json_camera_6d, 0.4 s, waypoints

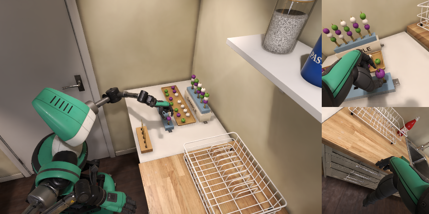R -175 426 863, 0 74 67, 100 -5 7, 96, tips 15 -12 123, 21 106 124, 4 106 125, -13 107 122, -28 104 102. L 49 61 1309, 31 84 45, -88 43 -19, 21, tips 16 -21 124, 15 -70 125, 7 -43 68, -10 -41 61, -22 -41 55. Base. Camera 988, 0 -74 -67
{"right": {"position": [-0.175, 0.426, 0.863], "rotation": [-0.084, -0.670, 0.738, 0.996, -0.053, 0.066], "gripper": 0.096, "thumb": [0.015, -0.012, 0.123], "index": [0.021, 0.106, 0.124], "middle": [0.004, 0.106, 0.125], "ring": [-0.013, 0.107, 0.122], "little": [-0.028, 0.104, 0.102]}, "left": {"position": [0.049, 0.061, 1.309], "rotation": [0.350, 0.340, -0.873, -0.882, 0.432, -0.186], "gripper": 0.021, "thumb": [0.016, -0.021, 0.124], "index": [0.015, -0.070, 0.125], "middle": [0.007, -0.043, 0.068], "ring": [-0.010, -0.041, 0.061], "little": [-0.022, -0.041, 0.055]}, "base": [0.000, 0.000, 0.000]}

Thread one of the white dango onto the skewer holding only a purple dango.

{"right": {"position": [-0.175, 0.425, 0.863], "rotation": [-0.085, -0.669, 0.738, 0.996, -0.053, 0.066], "gripper": 0.096, "thumb": [0.015, -0.012, 0.123], "index": [0.021, 0.106, 0.124], "middle": [0.004, 0.106, 0.125], "ring": [-0.013, 0.107, 0.122], "little": [-0.028, 0.104, 0.102]}, "left": {"position": [0.075, 0.032, 1.344], "rotation": [0.417, 0.318, -0.851, -0.853, 0.461, -0.245], "gripper": 0.031, "thumb": [0.016, -0.016, 0.124], "index": [0.015, -0.078, 0.125], "middle": [0.006, -0.043, 0.073], "ring": [-0.010, -0.040, 0.065], "little": [-0.022, -0.040, 0.058]}, "base": [0.000, 0.000, 0.000]}
